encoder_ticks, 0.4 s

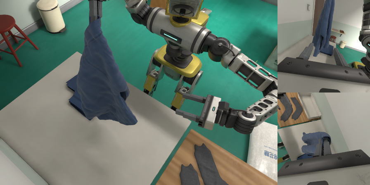R joints 159 20 -124 63 -32 74 -49, 482 -83 647, 55 40 -73, 84 -20 51, 3. L joints 63 81 -48 102 -19 63 -68, 422 241 416, 20 -97 -15, -98 -20 0, 67. Torso joints 418. Base. Camera 835 340 1052, -46 -33 -82, -60 80 2
3858,2274,632,2761,1679,2894,1493,3,2760,2971,1497,3207,1828,2767,1273,67,418,0,0,2048

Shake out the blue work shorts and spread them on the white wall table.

3852,2274,645,2759,1663,2898,1473,0,2760,2971,1497,3207,1828,2768,1273,67,418,0,0,2048
